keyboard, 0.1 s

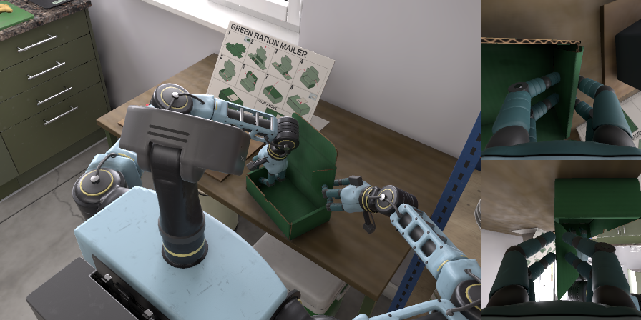R 247 840 796, -44 57 69, -85 0 -53, 9, tips 19 -15 129, 19 10 127, -19 14 129, -19 -16 129. L 84 919 938, -18 94 28, -51 -34 79, 4, tips 19 13 129, 19 -8 127, -19 -8 127, -19 12 128. Base. Camera 1815, 1 68 74, 100 -1 0

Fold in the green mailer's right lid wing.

R> d5 s9 z23 index 0 1 0 ring 0 -2 1 L> d1 r4 k2 l1 thumb 0 4 1 index 0 -4 1 middle 0 -4 1 ring 0 5 1
